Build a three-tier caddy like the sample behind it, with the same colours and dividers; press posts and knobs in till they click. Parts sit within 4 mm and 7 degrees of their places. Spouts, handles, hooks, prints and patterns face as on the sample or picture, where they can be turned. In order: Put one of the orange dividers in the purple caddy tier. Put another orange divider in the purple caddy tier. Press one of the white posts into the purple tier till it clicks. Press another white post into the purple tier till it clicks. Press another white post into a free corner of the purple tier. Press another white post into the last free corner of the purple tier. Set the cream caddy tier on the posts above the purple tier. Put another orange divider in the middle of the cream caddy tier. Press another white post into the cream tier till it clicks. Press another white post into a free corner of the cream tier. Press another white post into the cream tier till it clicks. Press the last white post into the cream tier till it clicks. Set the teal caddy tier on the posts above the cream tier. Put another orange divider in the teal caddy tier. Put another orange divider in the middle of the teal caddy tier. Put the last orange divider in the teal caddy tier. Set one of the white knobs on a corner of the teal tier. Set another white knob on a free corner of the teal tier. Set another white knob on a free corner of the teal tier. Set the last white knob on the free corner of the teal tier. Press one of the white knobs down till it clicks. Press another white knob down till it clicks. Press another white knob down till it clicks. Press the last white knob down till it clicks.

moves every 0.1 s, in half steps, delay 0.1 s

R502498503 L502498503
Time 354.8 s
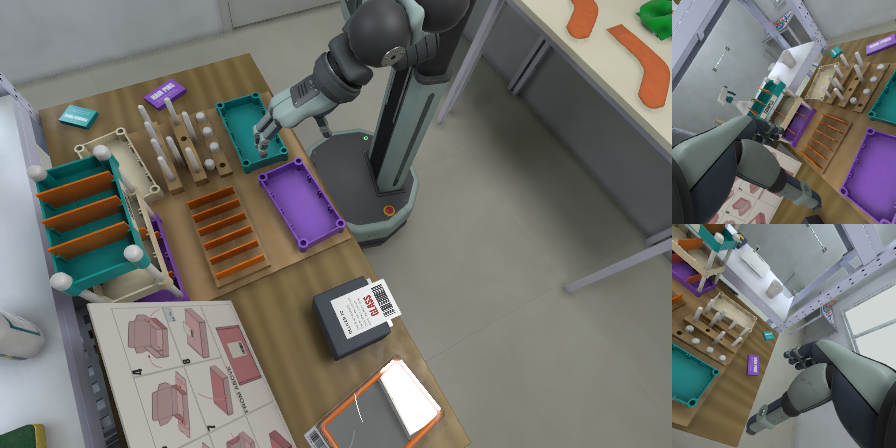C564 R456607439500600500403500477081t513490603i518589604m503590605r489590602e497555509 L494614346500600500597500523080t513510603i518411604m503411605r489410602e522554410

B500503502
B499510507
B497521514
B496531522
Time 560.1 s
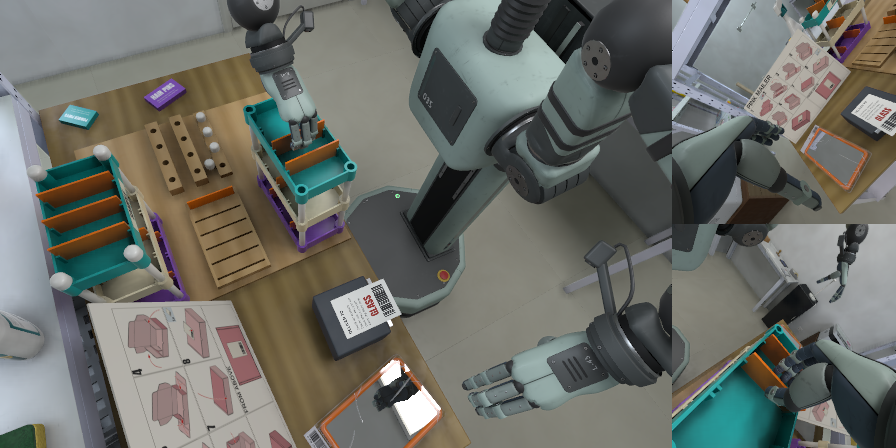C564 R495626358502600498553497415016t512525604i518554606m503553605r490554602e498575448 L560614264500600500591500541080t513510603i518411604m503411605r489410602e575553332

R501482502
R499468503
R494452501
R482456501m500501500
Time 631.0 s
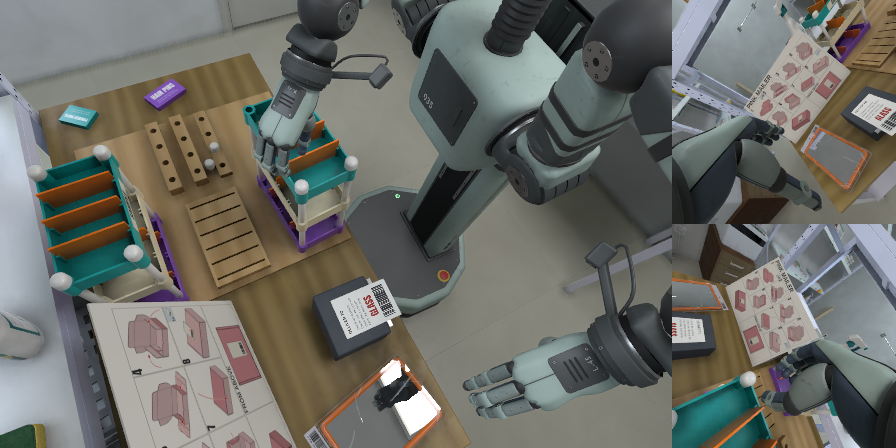C564 R491612338502600500444501417031t513518605i517561606m504561606r490561602e522558428 L560614263500600500591500541080t513510603i518411604m503411605r489410602e575554332

R430512580500510500500
R430516583500510500500
R430518583501510502500
R430518583501510502500
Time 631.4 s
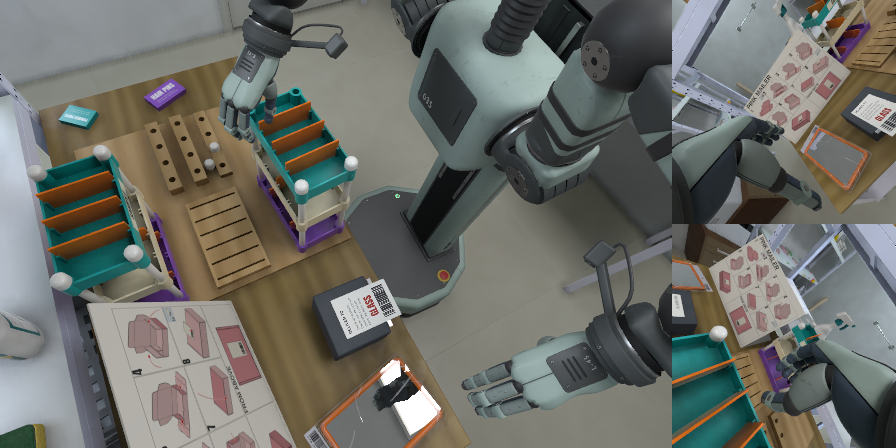C564 R476615355501600500438501422031t513517605i517561606m504561605r490561602e517559440 L560614264500600500591500541080t513510603i518411604m503411605r489410602e575554332

R429520581501510502500
R430524580500512500500
R432532579500512500500e470522544
R433542577501512502500
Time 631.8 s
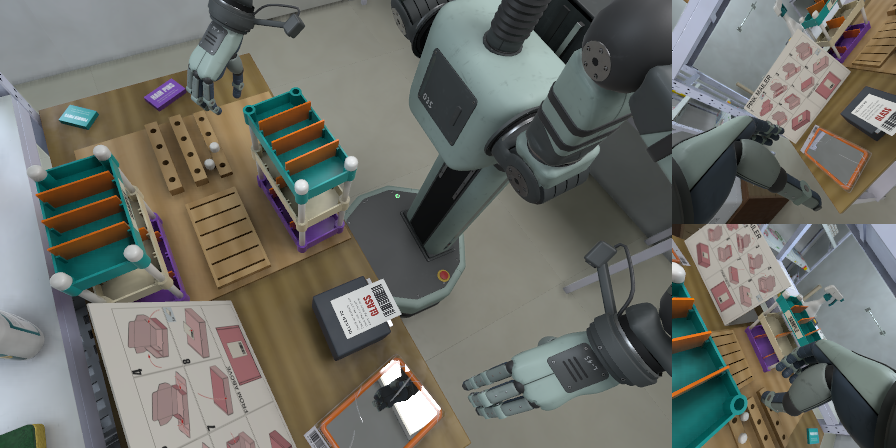C564 R459621373501600500431501428031t513517605i517561606m504561605r490561602e513562450 L560614264500600500591500541080t513510603i518411604m503411605r489410602e575553331

R437554572501512502500
R445564565500512500500
R452574557500508500500
R458584549
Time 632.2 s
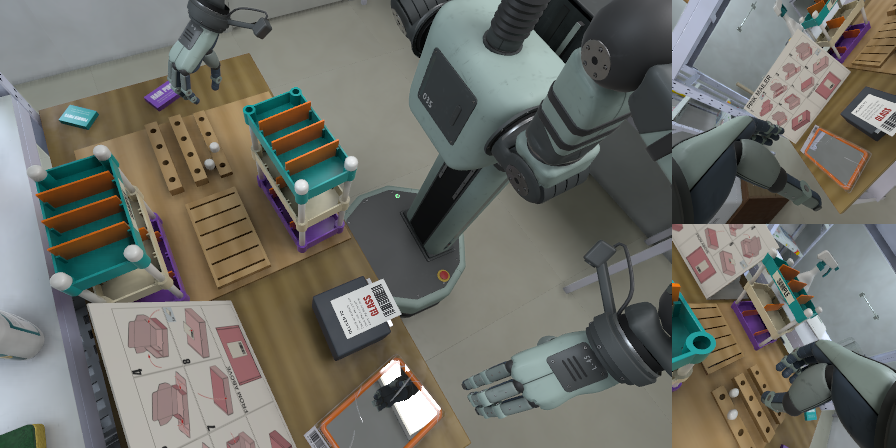C564 R447636386501600500426501433031t513517605i517561606m504561605r490561602e506568457 L560614264500600500591500541080t513510603i518411604m503411605r489410602e575553331

R468594541
R476602532
R485604522
R493606513e459552500
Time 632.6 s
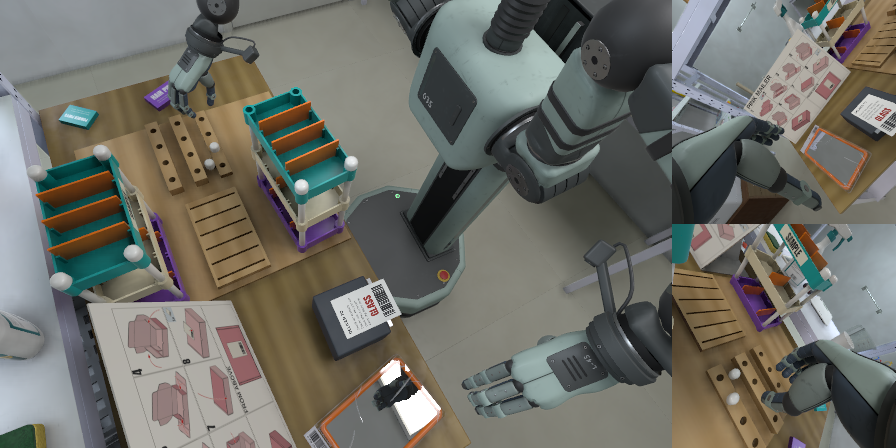C564 R442655392501600500426501433031t513517605i517561606m504561605r490561602e498577460 L560614264500600500591500541080t513510603i518411604m503411605r489410602e575553331

R499602507e460554495
R501594502
R501576502
R503550501
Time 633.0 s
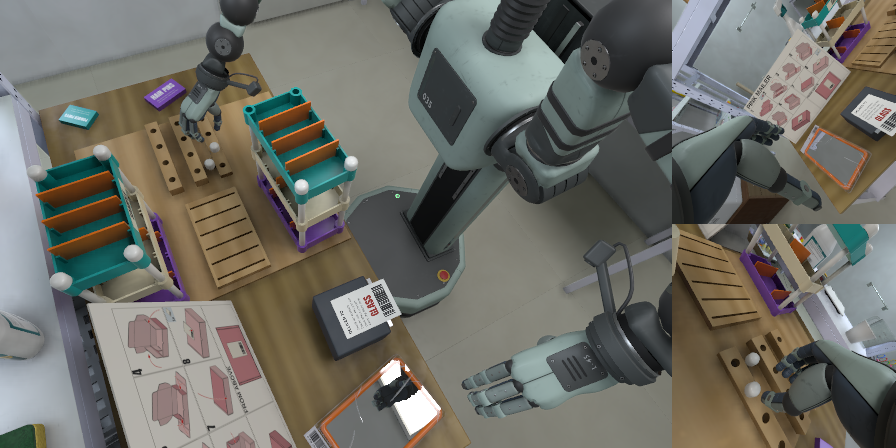C564 R441675392501600500426501432031t513517605i517561606m504561605r490561602e491587458 L560614264500600500591500541080t513510603i518411604m503411605r489410602e576554332

R503526501
R503508501
hold
hold
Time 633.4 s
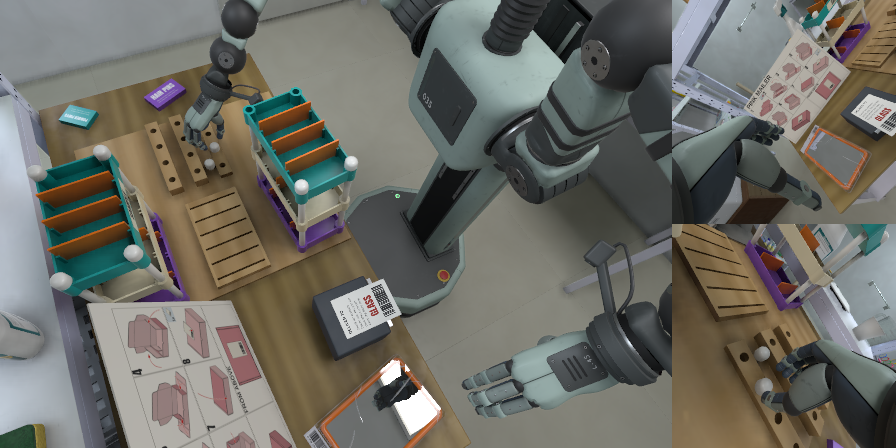C564 R441678392500600500426501433031t513517605i517561606m504561605r490561602e490589458 L560614264500600500591500541080t513510603i518411604m503411605r489410602e576554332

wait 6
R502498499
hold
R502500499
hold
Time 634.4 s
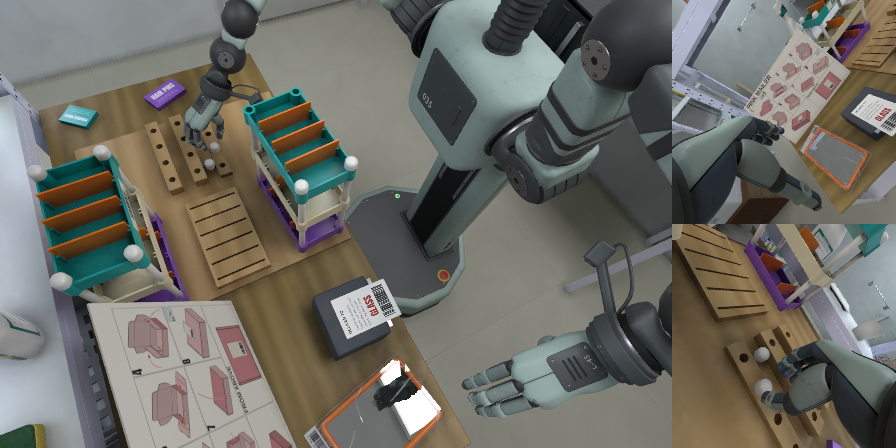C564 R441678392500600500426501433031t513517605i517561606m504561605r490561602e490589458 L560614264500600500591500541080t513510603i518411604m503411605r489410602e575554332

hold
R504510503
R505522504t500502500i500498500m500499500r500498500
R503528505t500503499i500497499m499500500
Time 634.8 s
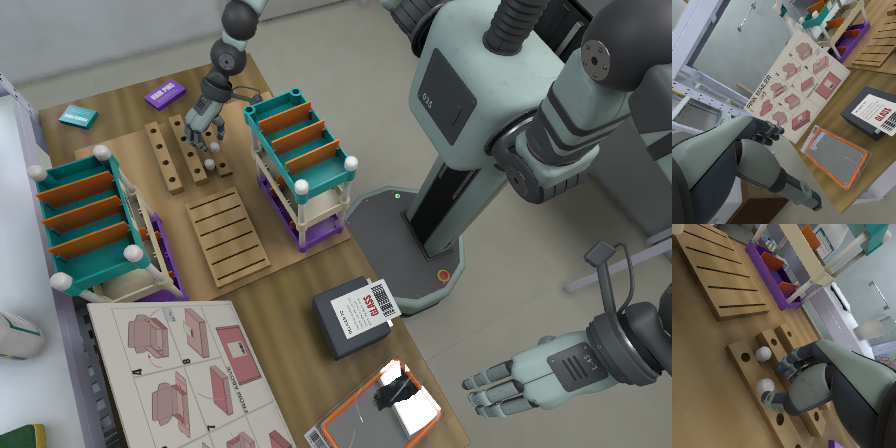C564 R442681392500600500426501432031t513517605i517561606m504561605r490561602e490590457 L560614264500600500591500541080t513510603i518411604m503411605r489410602e576554332

R501526502t500508499i500495499m500499500
R503516501t500501500i500499500m500498500
Rt500502500i500498500m500499500
Rt500498500i500501500m500499500
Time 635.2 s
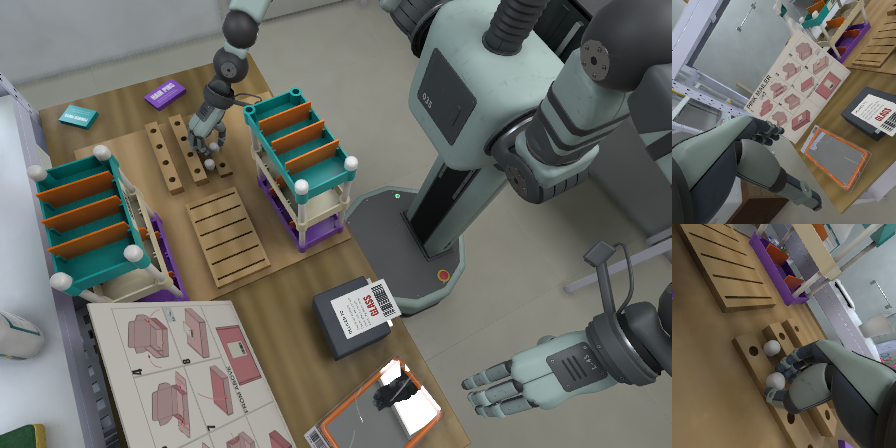C564 R442684393500600500426501432024t513522604i517558605m503559605r490559602e488592457 L560614264500600500591500541080t513510603i518411604m503411605r489410602e576554332

Rt500500501i500499500m500499500r500498500
Rt500503500i500496500m500496500r500495500
Rm500496500r500495500
Rt500505500i500495500m500496500r500494500
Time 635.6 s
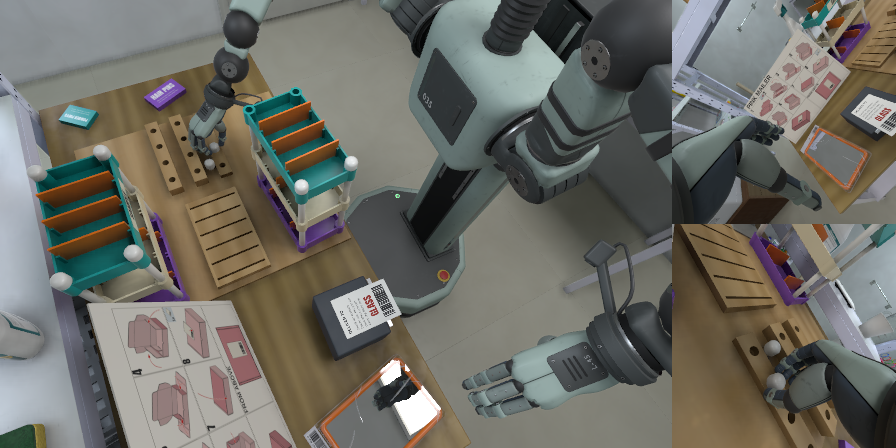C564 R442684393500600500426501432020t513523604i517555605m503556605r490556602e488592457 L560614264500600500591500541080t513510603i518411604m503411605r489410602e576554332

Rt500499500i500499500m500496500r500494500
Ri500501500m500496500r500494500
Ri500501500m500495500r500494500
Rt500502500i500499500m500501500r500498500
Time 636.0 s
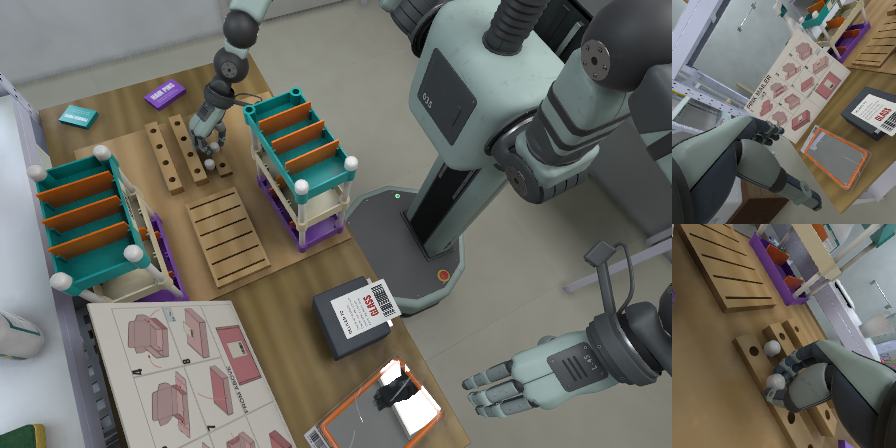C564 R442684393500600500426501433019t513522605i517555605m503552605r490549603e488592457 L560614264500600500591500541080t513510603i518411604m503411605r489410602e576554332

Rt500508499i500496499m500501500
Rt500509498i500495499m500501499
R500496500t500506499i500497499m500499499
R500486500i500496499m500497499
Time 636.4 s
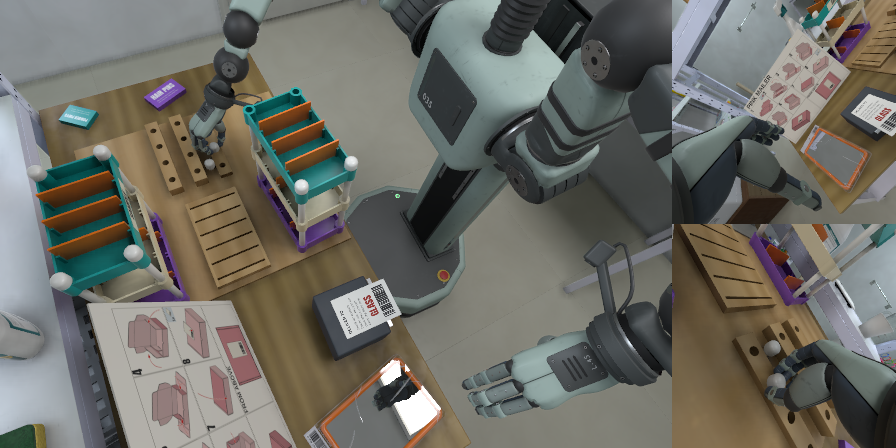C564 R442684393501600500426501432017t512525604i518554605m503554605r490548602e488592457 L560614264500600500591500541080t513510603i518411604m503411605r489410602e576554332

R500470500t501506499i500495499
R504442500t501507498
R509416500t501509498i500495499m500497499r500499500
R519400496i499494499m500496499
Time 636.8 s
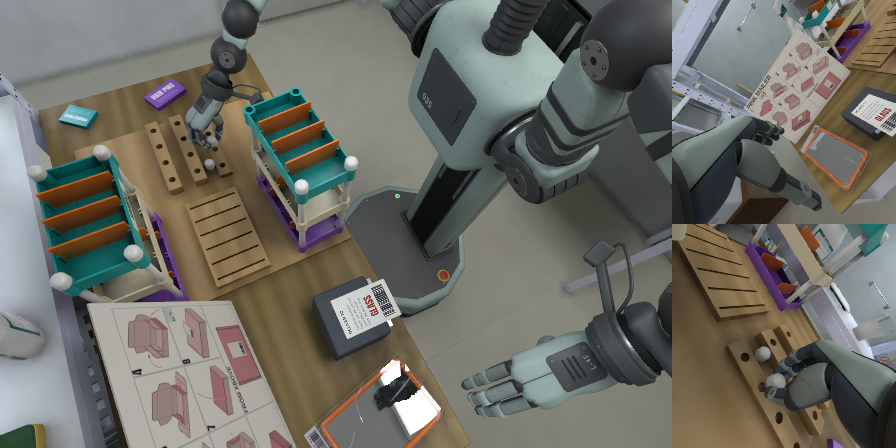C564 R442673392500600500426500433016t512525604i518553605m503553605r490548602e492586459 L560614264500600500591500541080t513510603i518411604m503411605r489410602e576554332

R529394495i499494498e539450520
R541394495500494500500
R552400494500486500500t501509498
R565408489499476503500t501510497
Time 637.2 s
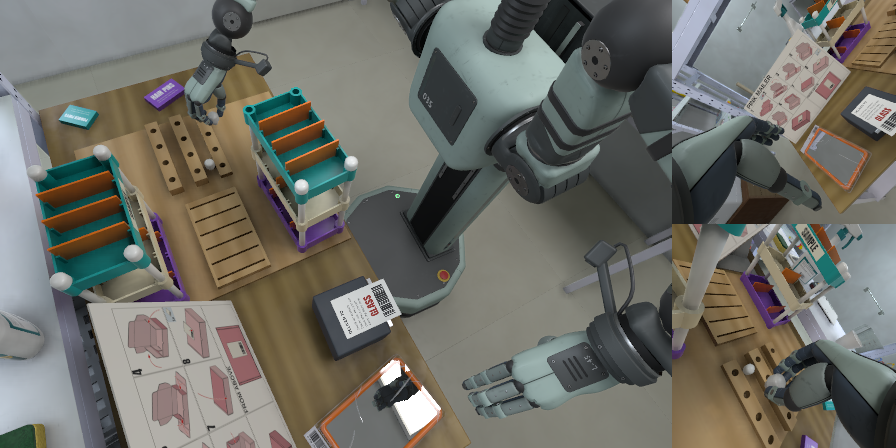C564 R450652391500600500429500429016t512524605i517552605m503553605r490547602e502575464 L560614264500600500591500541080t513510603i518411604m503411605r489410602e575553332

R574412488499470503500
R581418489499470503500
R584424487501472502500t501511497i500493498
R586426486501474502500e529494527
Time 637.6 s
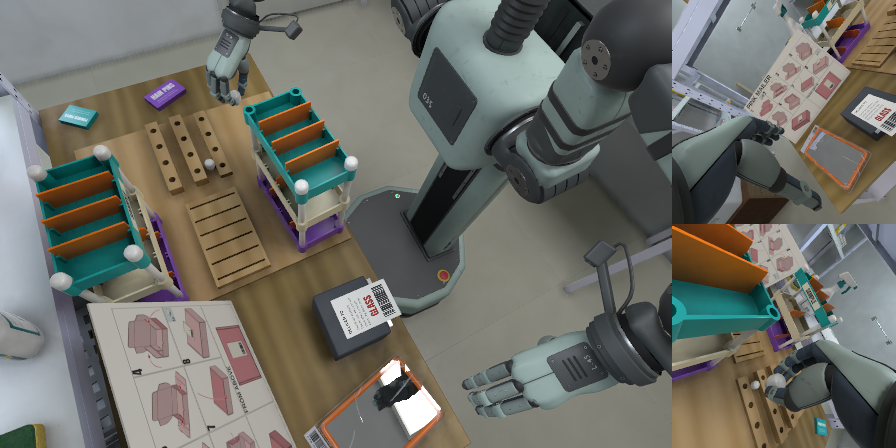C564 R466634389497600500446498416015t512525604i517553605m503553605r490547602e512568470 L560614264500600500591500541080t513510603i518411604m503411605r489410602e575553331

R586426486500474500500e510510531
R583430488500476500500m501496498e501516527
R576434489501476502500e497512515
R560450492501480502500e493510508
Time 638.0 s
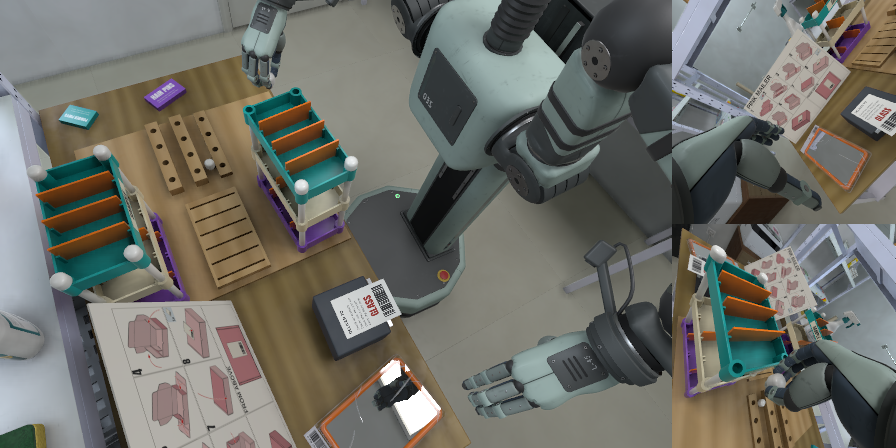C564 R484620386496600500462498408015t512525604i518552605m503553605r490547602e514571476 L560614264500600500591500541080t513510603i518411604m503411605r489410602e575554332

R543468494500484500500e489508504
R532490496500490500500e485512502
R526508497500494500500e482514501
R515522498e485514502
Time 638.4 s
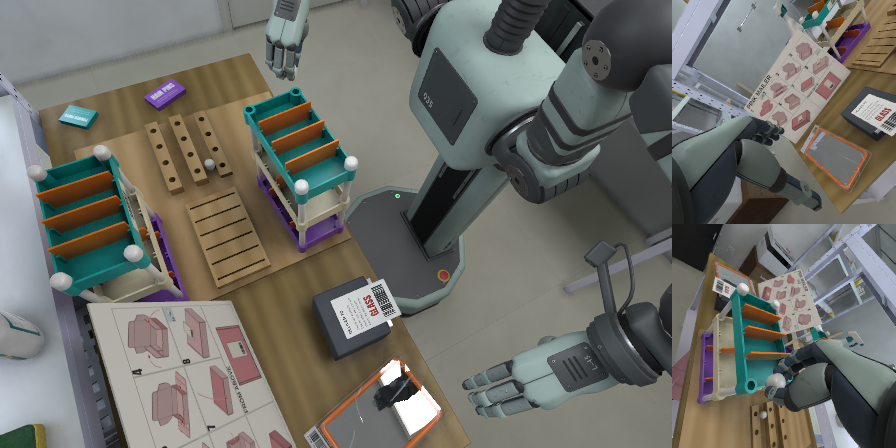C564 R491617385496600499470498405015t512525604i518552605m504553605r490547602e511573476 L560614264500600500591500541080t513510603i518411604m503411605r489410602e575554331

R507524501
R504518500
R503506501
hold
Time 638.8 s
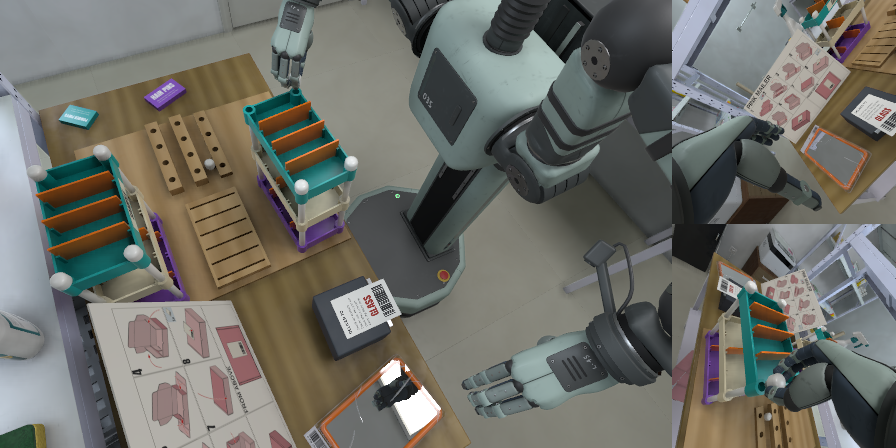C564 R492620384496600499470498405015t512525604i518552605m504553605r490547602e510574477 L560614264500600500591500541080t513510603i518411604m503411605r489410602e575554331

hold
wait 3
R503500501497500499500
R505504504496502500500
R507508505496502500500
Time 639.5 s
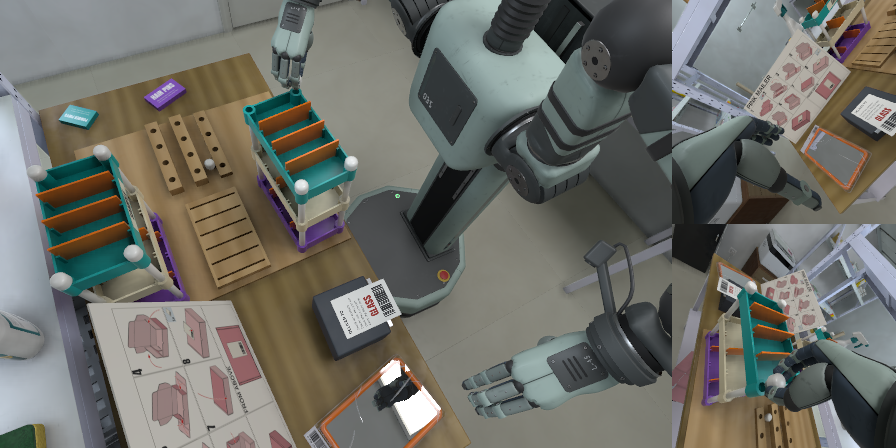C564 R492621384496600498469497405015t512525604i518552605m504553605r490547602e510575478 L560614264500600500591500541080t513510603i518411604m503411605r489410602e575554332

R505508504496500500500
R501510502
R497510499
R496508497
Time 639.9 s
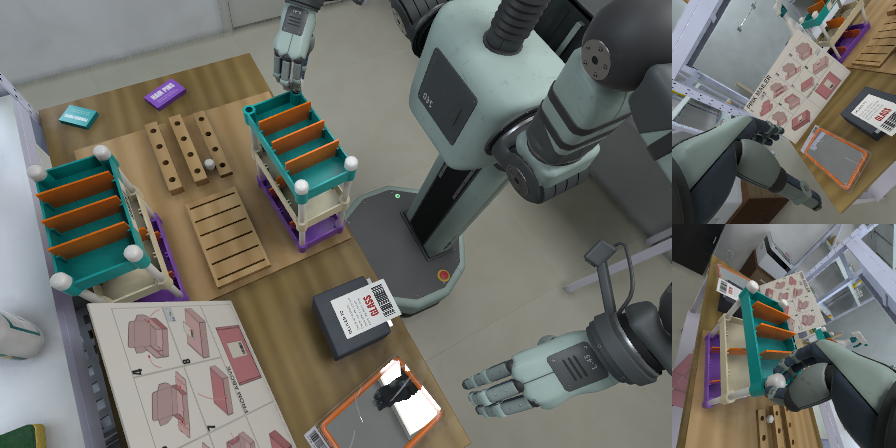C564 R492623385496600496469495405015t512525604i518552605m504553605r490547602e509577479 L560614264500600500591500541080t513510603i518411604m503411605r489410602e575554332

R499508498
R500510500
R501512502
R501512502
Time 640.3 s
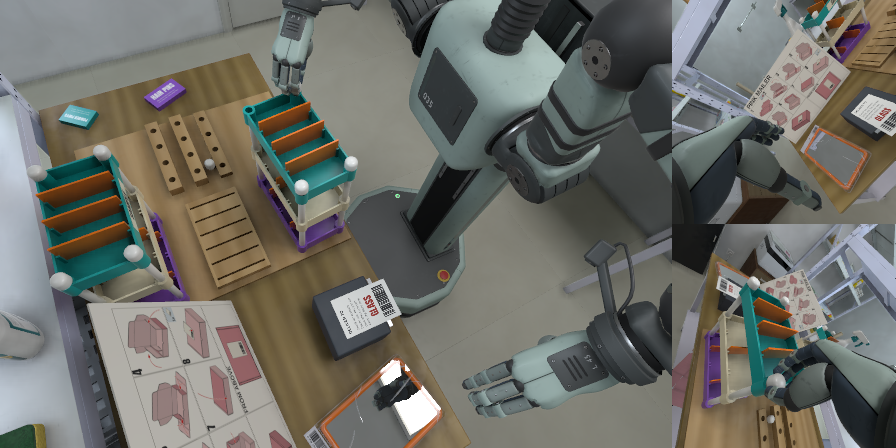C564 R492625384496600496469495405015t513525604i518552605m504553605r490547602e508577478 L560614264500600500591500541080t513510603i518411604m503411605r489410602e575554331

R502508499
R503504501
hold
hold
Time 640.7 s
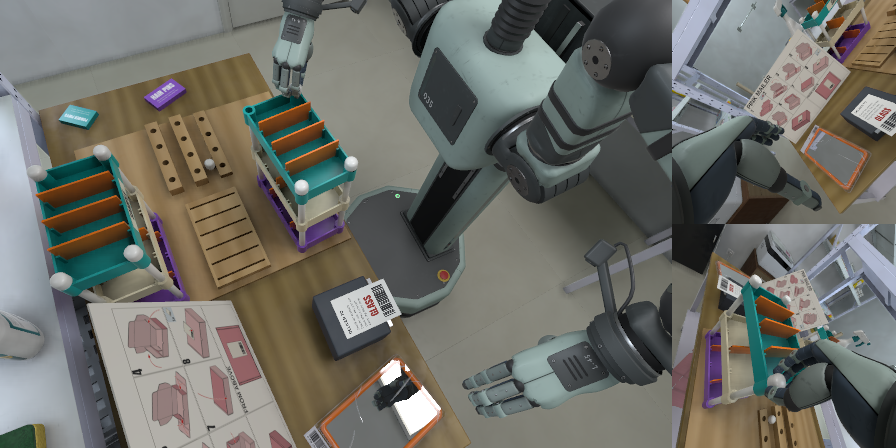C564 R492626384496600496469495405015t513525604i518552605m504553605r490547602e508577479 L560614264500600500591500541080t513510603i518411604m503411605r489410602e575554331

R501500502
hold
hold
Rt502511497m500496499
hold
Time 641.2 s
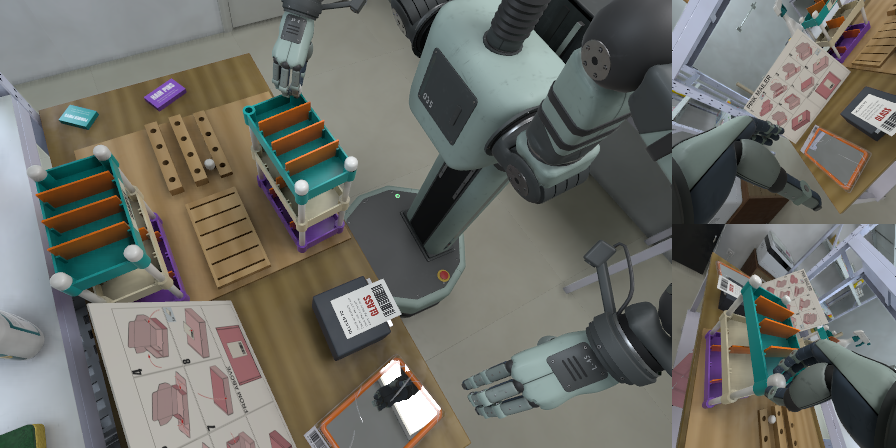C564 R492626384496600496469495405015t513525604i518552605m503553605r490547602e508577479 L560614264500600500591500541080t513510603i518411604m503411605r489410602e575554331

R501500502
hold
hold
R503500501
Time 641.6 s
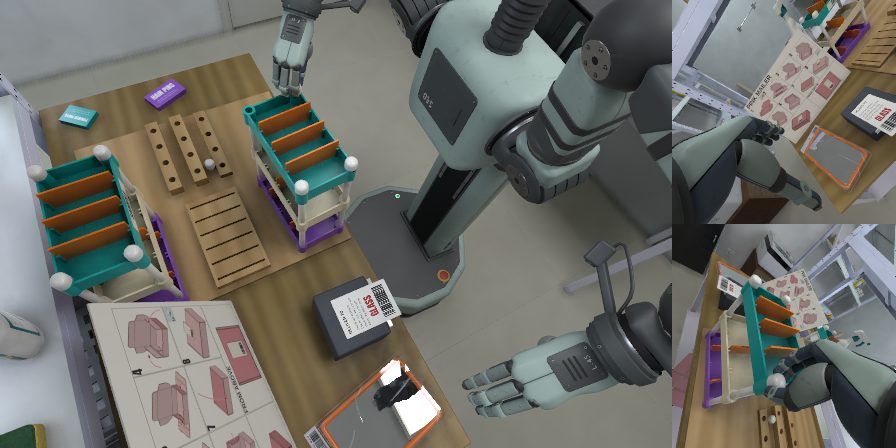C564 R492626384496600496469495405015t513525604i518552605m503552605r490547602e508577479 L560614264500600500591500541080t513510603i518411604m503411605r489410602e575554331

Rt501508498i499495499m500498499
Rt500502500i500499500m500499500
Rt500499500i500501500m500501500
Rr500501500
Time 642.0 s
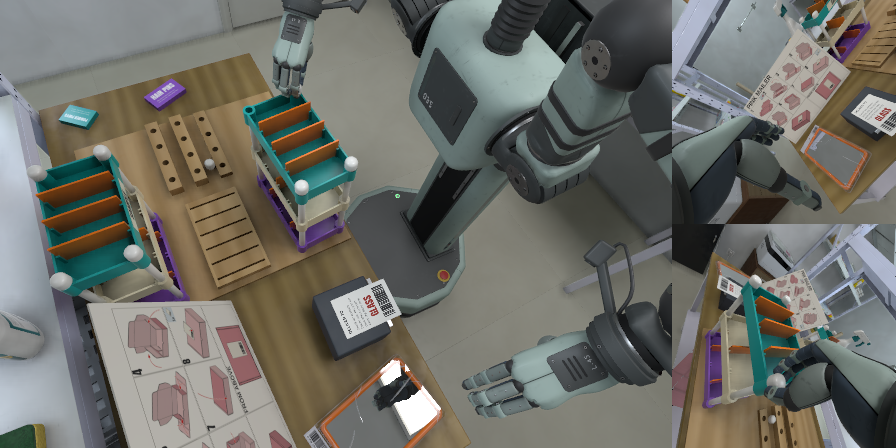C564 R492626384496600496469495405017t513523605i518553606m503553605r490547602e508577479 L560614264500600500591500541080t513510603i518411604m503411605r489410602e575554331

Rt500499500i500501500m500501500r500502500
Rt500499500i500501500m500501500
Rt500496500i500504500m500504500r500505500
Rt500496500m500505500
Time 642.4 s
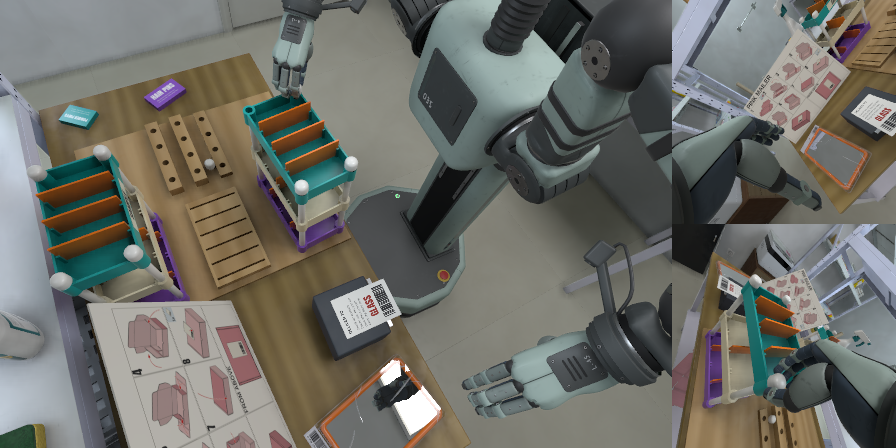C564 R492626384496600496469495405021t513522605i518555605m503555605r490550602e508577478 L560614264500600500591500541080t513510603i518411604m503411605r489410602e575554331

Rt500497500i500504500r500505500
Rt500499500r500506500
Rr500507500
R501498502
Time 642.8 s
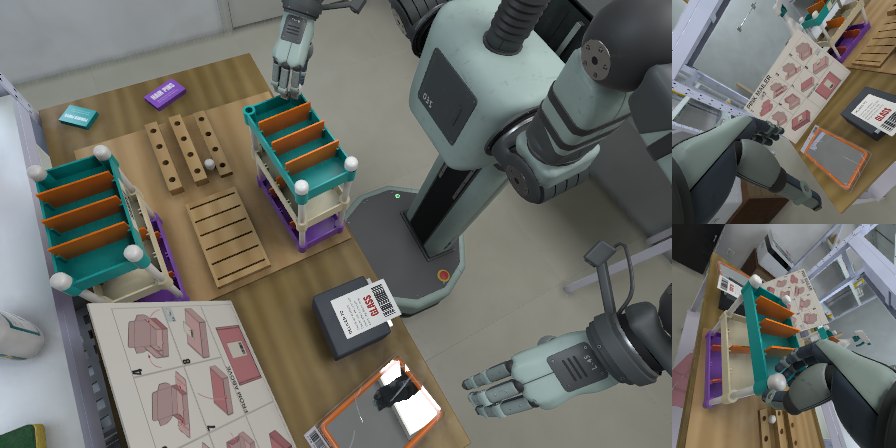C564 R492626384496600496469495405027t513519605i518559606m503559605r490557602e508577479 L560614264500600500591500541080t513510603i518411604m503411605r489410602e575554332

R501494502
R501486502
R500476500
R495466498
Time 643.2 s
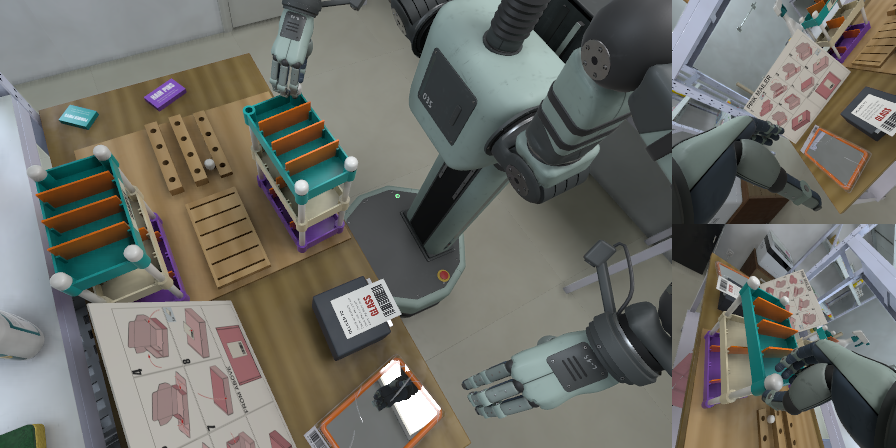C564 R492623384496600496469495405027t513519605i518559606m503559605r490560602e509576478 L560614264500600500591500541080t513510603i518411604m503411605r489410602e575554332

R488464500501498502500t500499500i500502500m500502500r500502500
R484478500500494504500
R477494499499486507500
R458504498500478512500t500499500
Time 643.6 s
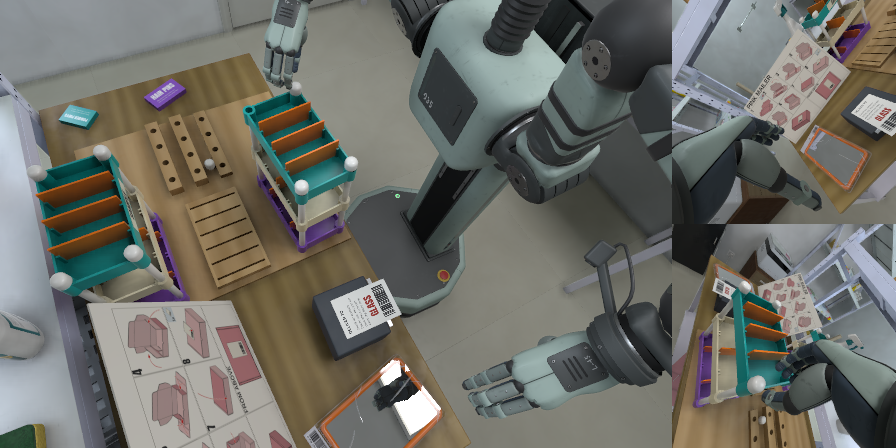C564 R487619384493600496476494403030t513518605i518561606m503561605r490562603e509575478 L560614264500600500591500541080t513510603i518411604m503411605r489410602e575554331

R441506497501472513500
R429508496502468515500
R425508496500466516500
R425508496501466518500
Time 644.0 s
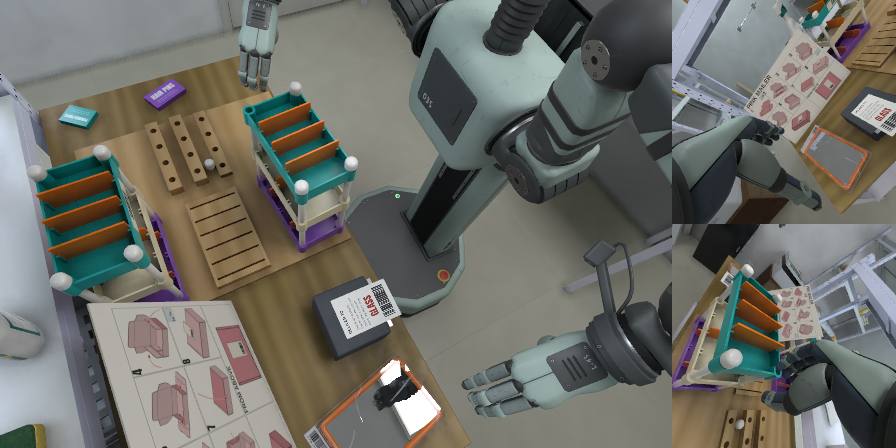C564 R473620383485599494497494400031t513518605i518561606m503561605r490562603e505578475 L560614264500600500591500541080t513510603i518411604m503411605r489410602e575554331

R426510495501466518500
R429514496501464518500
R435518498501464518500
R440524499500466516500
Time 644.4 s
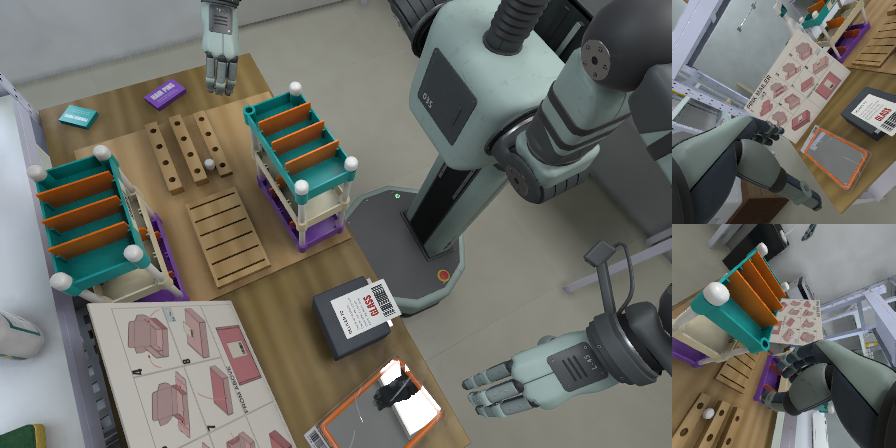C564 R457623382474596490523496403031t513518605i518561606m503561605r490562603e501579468 L560614264500600500591500541080t513510603i518411604m503411605r489410602e575554332

R446530498500468516500
R453536499500470516500
R458546498501474513500
R461566499
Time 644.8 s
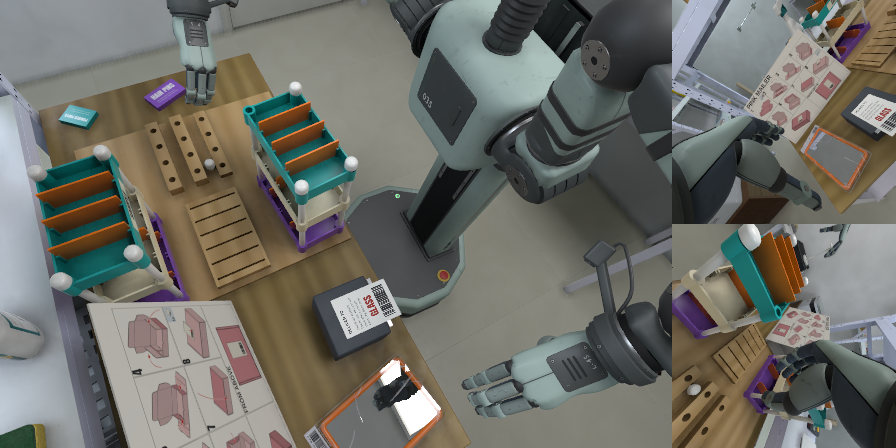C564 R446631381467593484544500410031t513518605i518561606m503561605r490562603e496581462 L560614264500600500591500541080t513510603i518411604m503411605r489410602e575553332

R465588499499496503500e466546485
R478604501e467554494
R491610500e471554498
R499612503e474552499
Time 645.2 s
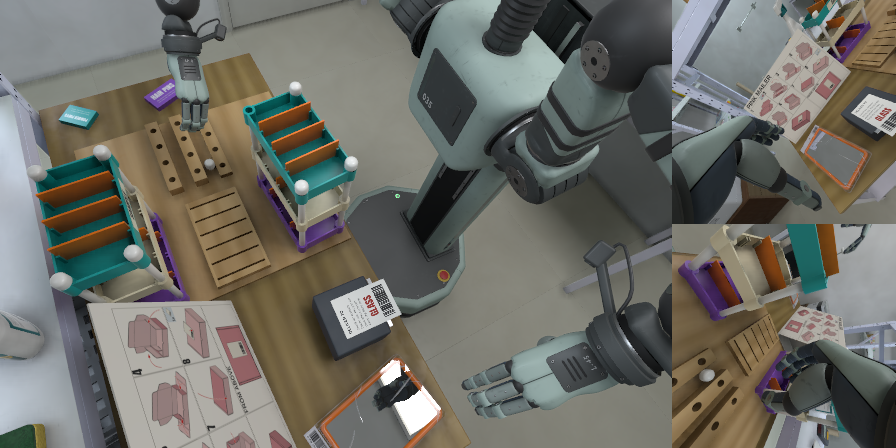C564 R440652380467593483546500411031t513518605i518561606m503561605r490562603e490591460 L560614264500600500591500541080t513510603i518411604m503411605r489410602e576554332

R504608503e475550493
R505600502e478550494
R503586501
R503562501
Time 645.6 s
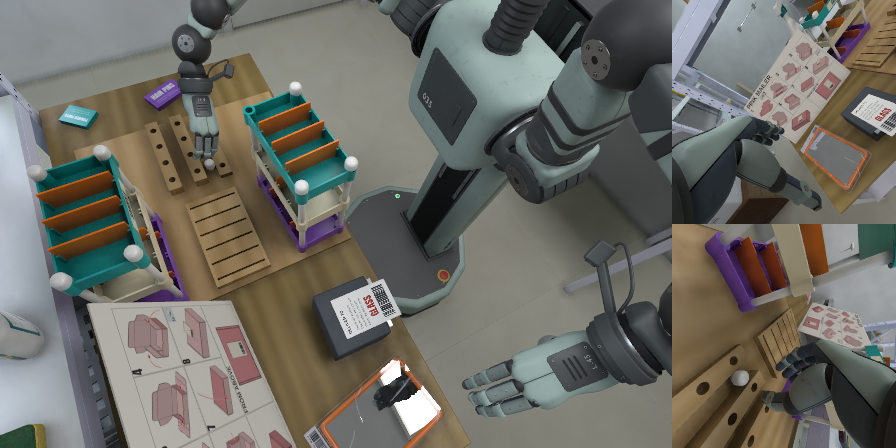C564 R441673380467593483546500411031t513518605i518561606m503561605r490562603e485601459 L560614264500600500591500541080t513510603i518411604m503411605r489410602e575553332

R503536501
R503514501
hold
hold
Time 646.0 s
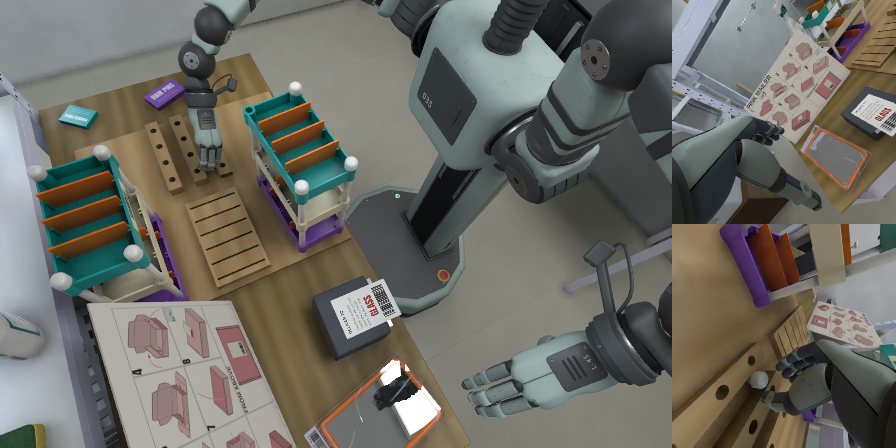C564 R441678380467593483546500411031t513518605i518561606m503561605r490562603e484604459 L560614264500600500591500541080t513510603i518411604m503411605r489410602e575553332

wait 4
R504510503
R505522504t500502500i500498500m500498500r500497500
R505528504t500504500i500497500m500499500
R504524503t501509498i500495499m500498499
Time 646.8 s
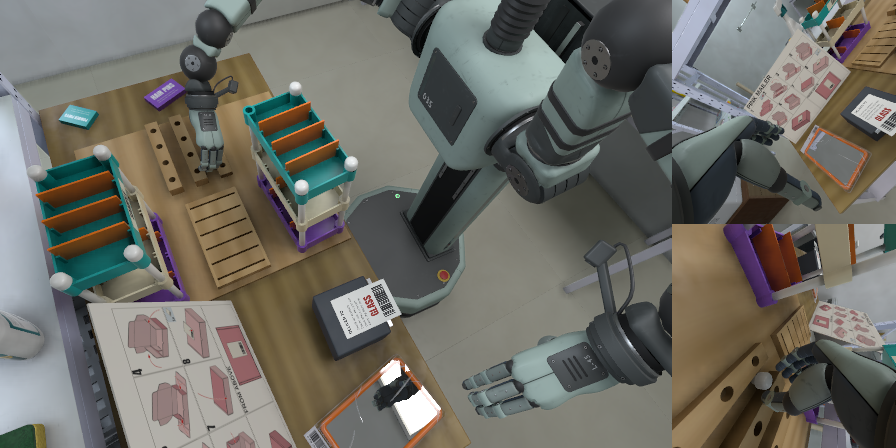C564 R441681381467593483546500411029t513518605i518560606m503560605r490560603e484606459 L560614264500600500591500541080t513510603i518411604m503411605r489410602e575553332

R504516503t500502500i500499500m500499500
Rt500499500
hold
Rt499500500i500498500m500499500r500497500
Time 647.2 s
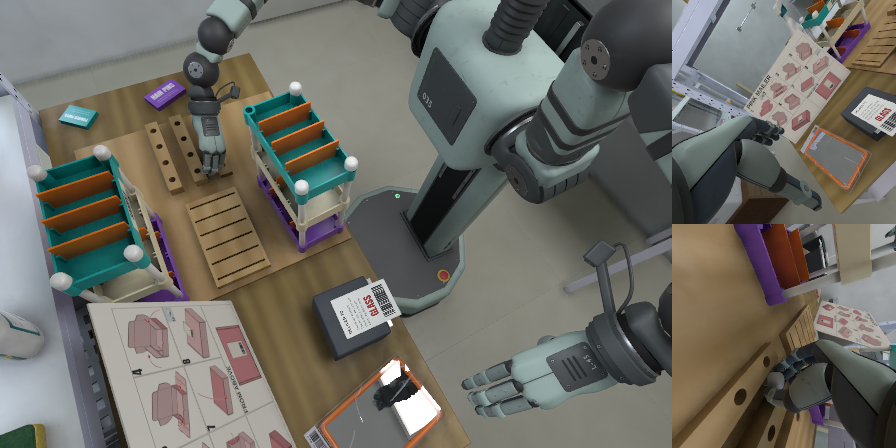C564 R441684381467593483546500411024t513522604i518558605m503559605r490559602e484607459 L560614264500600500591500541080t513510603i518411604m503411605r489410602e575553332

Rt500504500i500494500m500495500r500494500
hold
Rt500504500i500494500m500495500r500494500
Rt500499500i500499500m500495500r500494500
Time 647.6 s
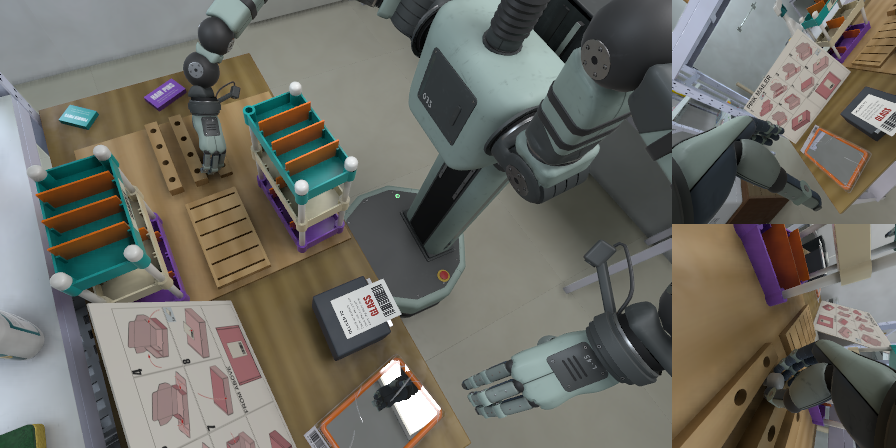C564 R441684381467593483546500411018t513523604i518554606m503555605r490553603e484607459 L560614264500600500591500541080t513510603i518411604m503411605r489410602e575553332

Rm500495500r500494500
Rt500502500i499497499m501500500
Rt501508498i499494498m500500499
Rt501511497i499493498
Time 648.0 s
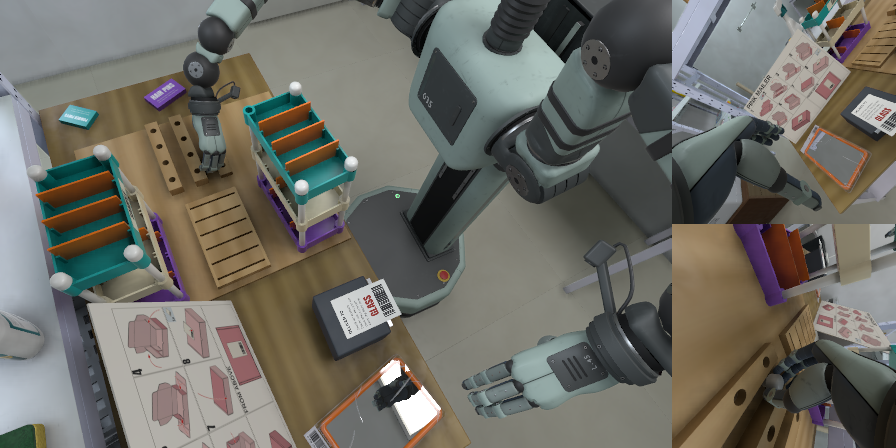C564 R441684381467593483546500411018t513523605i518553606m504553605r490547603e484607459 L560614264500600500591500541080t513510603i518411604m503411605r489410602e575553332

Rm500498499
R502496499t500509498
R502486499t500508498
R500470500i500493498
